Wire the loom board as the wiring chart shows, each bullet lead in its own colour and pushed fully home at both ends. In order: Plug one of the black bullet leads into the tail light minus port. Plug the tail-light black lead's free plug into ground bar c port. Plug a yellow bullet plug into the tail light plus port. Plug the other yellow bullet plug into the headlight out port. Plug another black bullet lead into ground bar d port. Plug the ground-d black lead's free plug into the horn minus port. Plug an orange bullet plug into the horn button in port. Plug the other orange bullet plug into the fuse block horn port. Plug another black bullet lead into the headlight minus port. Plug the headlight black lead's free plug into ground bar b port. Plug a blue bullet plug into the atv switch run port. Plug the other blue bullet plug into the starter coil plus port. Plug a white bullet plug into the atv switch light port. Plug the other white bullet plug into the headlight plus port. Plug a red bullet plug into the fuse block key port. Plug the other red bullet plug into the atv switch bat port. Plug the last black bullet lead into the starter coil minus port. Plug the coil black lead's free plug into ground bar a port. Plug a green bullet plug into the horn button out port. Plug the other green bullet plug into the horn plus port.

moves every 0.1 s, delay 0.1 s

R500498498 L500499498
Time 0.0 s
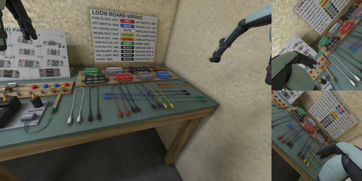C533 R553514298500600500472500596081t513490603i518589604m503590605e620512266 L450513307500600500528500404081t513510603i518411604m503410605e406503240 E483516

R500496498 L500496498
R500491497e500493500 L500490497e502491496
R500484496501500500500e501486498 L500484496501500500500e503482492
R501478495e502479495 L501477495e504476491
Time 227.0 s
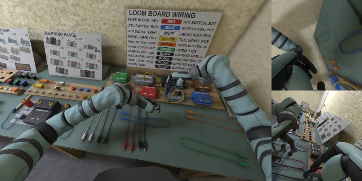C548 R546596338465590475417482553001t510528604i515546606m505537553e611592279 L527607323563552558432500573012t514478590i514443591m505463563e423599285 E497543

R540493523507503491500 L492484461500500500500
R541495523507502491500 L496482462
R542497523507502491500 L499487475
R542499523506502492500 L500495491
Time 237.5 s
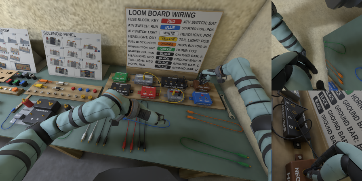C548 R610620375504600503449500586000t513531604i513548606m506538553e612584283 L527599305550569552420515558010t514476590i515445592m505463562e421598284 E497543

R499496498 L511502493485490503500
L512503493485490503500
L512503492485490502500
L512504492485490502500
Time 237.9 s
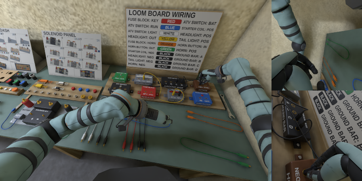C548 R610621375504600503449500586000t513531604i513548606m506538553e612584283 L531601303540582541411523540010t514477590i515444592m505463562e428598287 E497543

L513505492485490502500
L514507492485490502500e520506498
L514507491485490502500e520507497
L515508491485490502500e517502500
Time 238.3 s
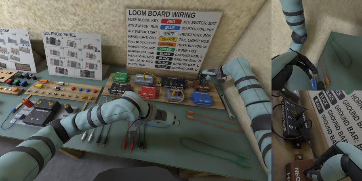C548 R610621375504600503449500586000t513530604i513548606m506538553e612585283 L537605299531591526406527520010t514477590i515444592m505463562e436600287 E497543

L515508492486490502500e513494506
L514508492486490502500e513495505
L514509492485490502500
L514510492485490502500
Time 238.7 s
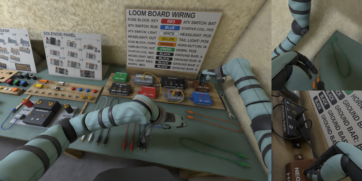C548 R610621375504600503449500586000t513530604i513548606m506538553e612585283 L544609296525596509403525499010t514477590i515444592m505463562e443599288 E497543

L513511492485490502500
L512511493485490502500
L512510493485490502500
L511510493485490502500
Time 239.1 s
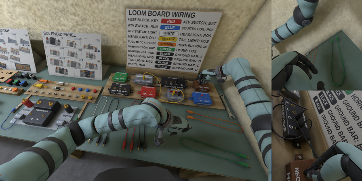C548 R610621375504600503449500586000t513531604i513548606m506538553e612584283 L550615292522597489404519479010t514477590i515444592m505463562e450602286 E497543

L510511494486490502500
L509511495486490502500
L508512495486490502500
L507517494487491502500
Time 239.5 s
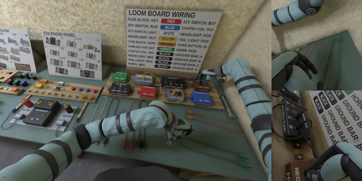C548 R610621375504600503449500586000t513531604i513548606m506538553e612584283 L555620290521593471408509461010t514477590i515444592m505463562e455604283 E497543

L506521495490493502500e506505494
L504519496495496501500e501500500
L501515497e499500500
L500514497
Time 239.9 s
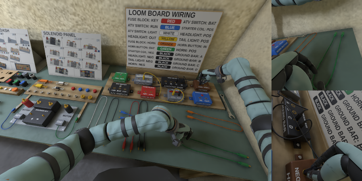C548 R610620375504600503449500586000t513531604i513548606m506538553e612584283 L559629288522588459413499451010t514477590i515444592m505463562e457605281 E497543

L500514496
L500514496
L500513497
L499507498
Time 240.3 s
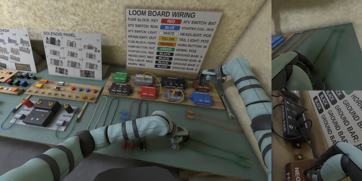C548 R610621375504600503449500586000t513531604i513548606m506538553e612584283 L559636287523588459413500451010t514477590i515444592m505463562e457608279 E497543

L499501498
L499501498500500500500
hold
Lt500498501i500502501
Lt500496501i500504501
hold
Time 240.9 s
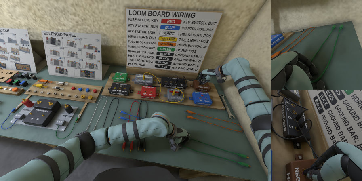C548 R610621376504600503449500586000t513531604i513548606m506538553e612585284 L560638287523588459413500451010t515477590i515444591m505463562e457608278 E497543

Li500505500
Lt499497500i500505500
Li500505500
Lt499503500i501505500
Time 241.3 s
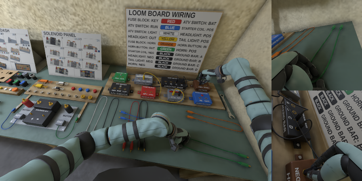C548 R610621376504600503449500586000t513531604i513548606m506538553e612585284 L560638287523588459413500451004t516473590i515449591m505463562e457608278 E497543

Li501504500
Li500504500
L498500498i500504501
Lt499502501i500502501
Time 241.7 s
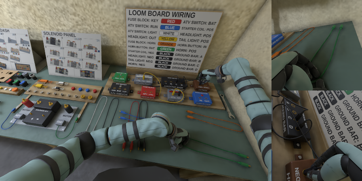C548 R610621376504600503449500586000t513531604i513548606m506538553e612584284 L560638287523588459413500451002t515474589i516454591m505463562e457608278 E497543

Lt499498500i500501500
Lt500495499i501503498m500500498
Lt500493498i501504497m500500497
Li501505497
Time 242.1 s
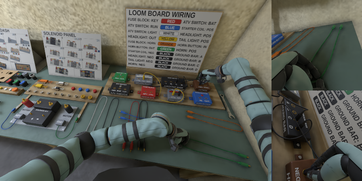C548 R610621376504600503449500586000t513531604i513548606m506538553e612584284 L559638287523588459413500451000t515472589i516457590m505463561e457608278 E497543

Lt500495499i500504499m500500497
hold
Lt500495499i501504498m500500497
Li501505498
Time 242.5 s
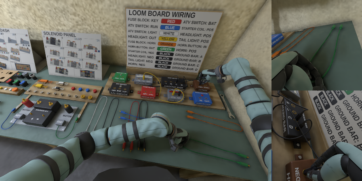C548 R610621376504600503449500586000t513530604i513548606m506538553e612585284 L559638287523588459413500451000t516470589i516459590m505463558e457608278 E497543

Lt500494499m500500497
Lt499494498
L499499498m500500498
Li499505497m500499498
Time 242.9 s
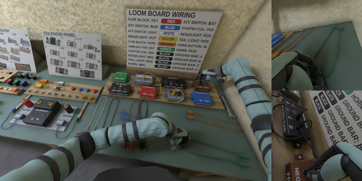C548 R610621375504600503449500586000t513531604i513548606m506538553e612584283 L559638287523588459413500451000t516469590i518460590m505463555e457608278 E497543

Lt500493498
hold
hold
hold
hold
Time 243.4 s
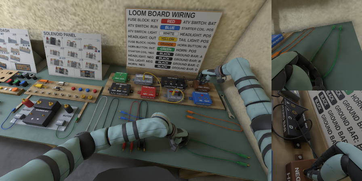C548 R610621376504600503449500586000t513531604i513548606m506538553e612585284 L559638287523588459413500451000t514469590i517460591m505462553e457608278 E497543

Li501506496
hold
L498499500
L496493500
L492485501
L483476503t501494497i501505496
L473471505t500496498i500504497
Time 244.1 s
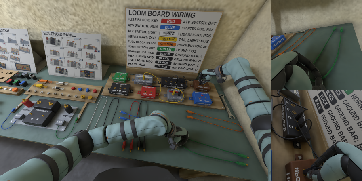C548 R609621375504600503449500586000t513530604i513548606m506538553e611584284 L557634287523588459413500451000t515468591i517460591m505462553e455607279 E497543

L465471506m500500501
L460472507t501496498
L459475508t501495498i501505497
L460480508i501505496
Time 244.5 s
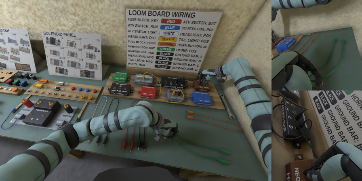C548 R610621375504600503449500586000t513530604i513548606m506538553e612584283 L542622291523589460413500450000t514468590i517460591m505462554e443604284 E497543

L459489509t501494497i501506496m500500499
L457496509t501493496e464497493
L454501510e462499488
L451504510e460497486
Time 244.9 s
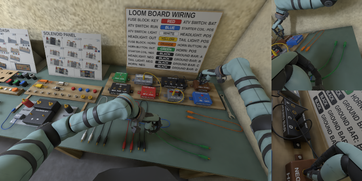C548 R610621375504600503449500586000t513531604i513548606m506538553e612585283 L524618295523588460413500451000t514468590i517460591m505462553e427601284 E497543

L450506510i501506496e461495484
L451507510e463494482
L451509511e467494481
L452512510t501494497i500503497e470495479
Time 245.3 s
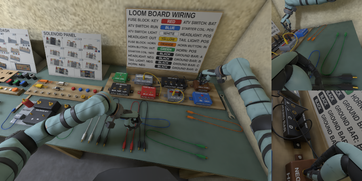C548 R610621375504600503449500586000t513531604i513548606m506538553e612585283 L503622301523588459413500451000t514468590i517460591m505462553e409599277 E497543

L453514510e474496479
L455516510
L462517508t501498499i500500499
L470517506m500500501
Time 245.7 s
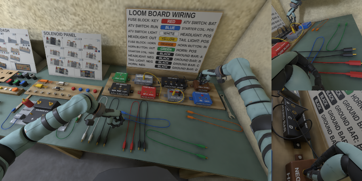C548 R610621375504600503449500586000t513530604i513548606m506538553e612584283 L483629306523588459413500451000t514467590i516459591m505462553e397597267 E497543

L480516503t501499499m500501502
L489514501m500501503
L495508500
L498501499m500500502
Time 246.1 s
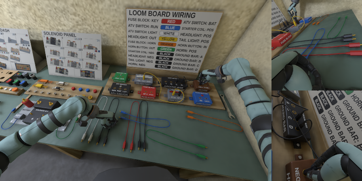C548 R610621375504600503449500586000t513530604i513548606m506538553e612584283 L475636307523588459413500451000t514468590i516458591m505463555e394598262 E497543

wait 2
Lm500500501
Lt501502500i500497500m500500502
Lt500508502i499489501m500501503
Lt500511501i498484501m500501504
Lt500510501
